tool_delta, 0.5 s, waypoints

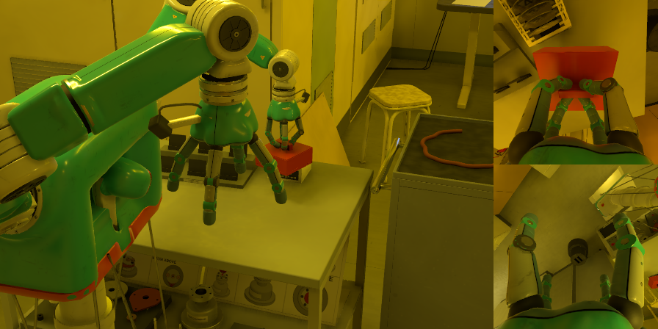R -32 422 830, 0 100 0, 25 0 97, 126, tips 0 -73 123, 72 0 123, 0 72 123, -72 0 123. L 89 747 1727, 1 100 -1, 100 -1 3, 17, tips 0 16 121, 16 0 123, 0 -14 122, -14 0 122. Base. Camera 1777, 0 42 91, 100 1 0

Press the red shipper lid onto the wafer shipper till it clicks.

R500500500t500500500i500500500m500500500r500500500 L607518493500501458485t500482489i470500480m500528481r528500480 B500500500
